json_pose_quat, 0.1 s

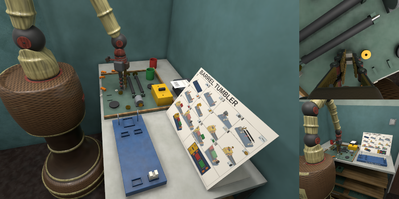R 454 -2 41, 0 0 -100, -39 -92 0, 15. Base. Camera 448 -859 604, 17 77 -62, 98 -18 4
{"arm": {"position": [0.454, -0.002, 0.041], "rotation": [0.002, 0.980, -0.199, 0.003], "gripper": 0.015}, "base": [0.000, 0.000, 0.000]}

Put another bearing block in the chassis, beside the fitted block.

{"arm": {"position": [0.454, -0.002, 0.052], "gripper": 0.007}}
